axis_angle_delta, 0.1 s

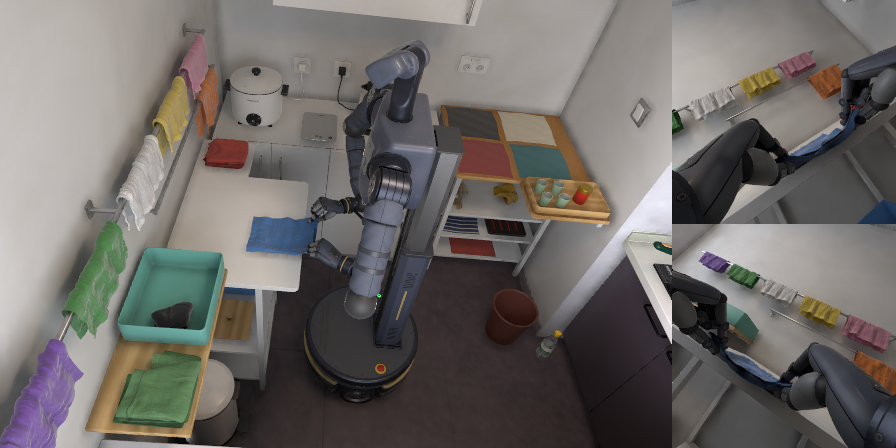R 282 -70 23, 75 39 -54, 50 20 84, 0, tips 15 39 125, 17 52 126, 6 44 64, -10 41 57, -22 41 52. L 280 65 23, 76 -36 -54, -51 18 -84, 0, tips 15 -39 125, 17 -52 126, 6 -45 63, -10 -43 56, -22 -41 51. Base. Camera 257 1202 1370, -4 -69 -73, -99 -4 9

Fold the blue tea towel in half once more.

right position: 1.2 0.0 1.3; rotation: -0.01 1.00 0.00 6.6; thumb: 0.3 2.5 -1.0; index: 0.4 -2.3 -1.1; middle: 0.0 0.0 -0.1; ring: 0.0 0.1 -0.1; little: 0.0 0.0 0.0
left position: 1.2 0.1 1.4; rotation: -0.01 1.00 0.00 6.6; gripper: 0.0; thumb: 0.2 -2.5 -1.1; index: 0.4 2.3 -1.1; middle: 0.0 0.0 0.0; ring: 0.0 0.0 0.0; little: 0.1 0.1 0.1
base: 0.0 0.0 0.0
